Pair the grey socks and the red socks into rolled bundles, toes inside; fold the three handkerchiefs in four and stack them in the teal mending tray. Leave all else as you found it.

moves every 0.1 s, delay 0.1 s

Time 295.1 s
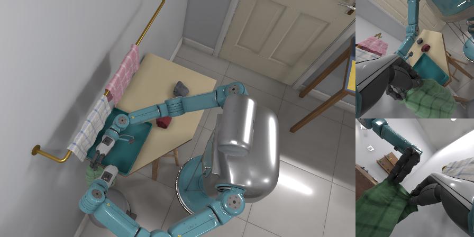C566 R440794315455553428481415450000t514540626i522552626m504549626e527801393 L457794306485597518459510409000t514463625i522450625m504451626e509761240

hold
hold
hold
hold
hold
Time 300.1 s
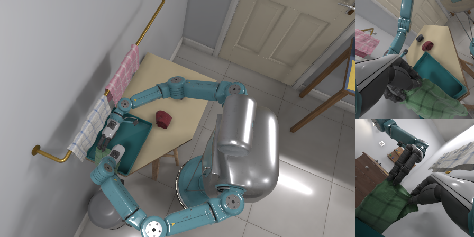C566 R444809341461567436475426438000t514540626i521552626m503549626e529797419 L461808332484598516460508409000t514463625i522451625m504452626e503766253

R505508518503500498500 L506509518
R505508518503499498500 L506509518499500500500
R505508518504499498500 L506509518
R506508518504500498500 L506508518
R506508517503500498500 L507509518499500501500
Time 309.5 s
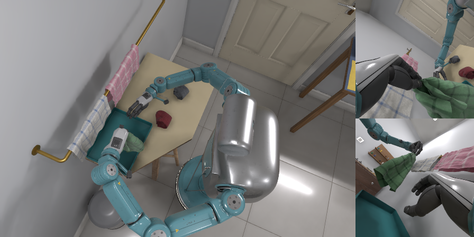C566 R474817386445553436466415460046t515516625i521577625m504577625e574810452 L469761342494585553471549418000t514463626i522452625m504452626e505759248

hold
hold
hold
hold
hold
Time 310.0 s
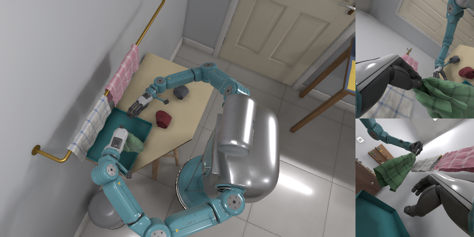C566 R474817386445553436466415460046t515516625i521577625m504577625e574810452 L469761342494585553471549418000t514463626i522452625m504452626e505759248

R500500498498501497500t500498500i500502500m500502500 L499499500500497498500
R500500497495501494500 L499498500500495496500
R500499496493502493500i500502500m500502500 L498496499500493495500
R499499497492502492500 L498496499500493494500
R499499496491502491500 L498496500500492493500
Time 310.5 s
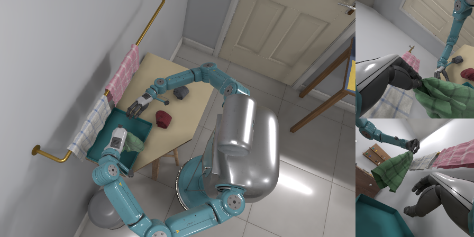C566 R475816385448552433458415467049t515515625i521579625m504579625e574810452 L469760342495585552480550416000t514463626i522452625m504452626e506758247

R499499496490502490500 L497496500500491492500
R499500495490503490500 L497495499500490492500
R499499494490503489500 L497495499499490491500
R499499494489503488500 L497495500500489491500
R499499495488503488500 L496495500500488491500
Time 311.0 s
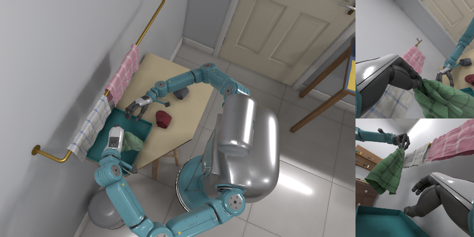C566 R474816382454548426442420485049t515515625i521579625m504579625e574811451 L468758341499586551502551414000t514463626i522452625m504452626e507755245

R500500494488503488500 L497494499500488490500
R500499493487503488500 L497494499500489490500
R499499493487503487500 L496494500500488490500
R499499494487503487500 L496494500500488490500
R499498494487503487500 L497494499499488489500e505483497
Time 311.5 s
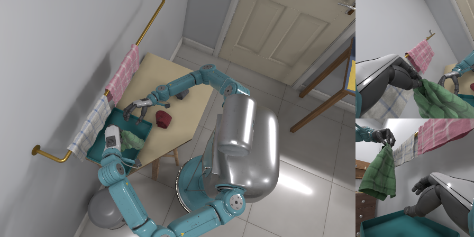C566 R474815378459539417425434506049t515515625i521579625m504579625e574812450 L466755341503586551530548417000t514464626i522452625m504452626e509750243

R499499493487503487500 L497494500499488489500e509475499
R499499493488503487500 L498494501500488490500e514462500
R499500494488503487500 L497495500500488490500e519454503
R500498494488503487500 L496493499500488490500t501490497e520455507
R501500493488503487500 L496495498499488491500e519460511
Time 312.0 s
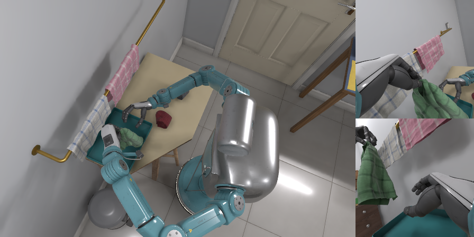C566 R473814375462528412413457523049t515515625i521579625m504579625e573813449 L465752341509585551555538426000t514464626i522452625m504452626e515735242

R499500494488503488500 L496496499499489491500e518465513
R499499494489503489500 L496496499499489491500e517469515
R500499494490502490500 L497496499500490492500e515473516
R500500495490502490500 L497495499500490492500e514476516
R500500495491502490500 L498496499499491493500e513479517
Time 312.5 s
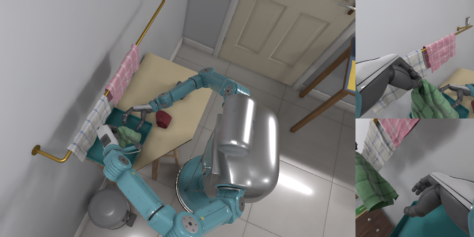C566 R473813372463517409408482534049t515515625i521579625m504579625e573816447 L463749341513584553574527438000t514464626i522452625m504452626e524717249

R500500496492502491500 L498497500499492493500e512483517
R500500496493502493500 L498497500500493494500
R500500497494502494500 L498497500500494495500
R500499498496501496500
R500499499
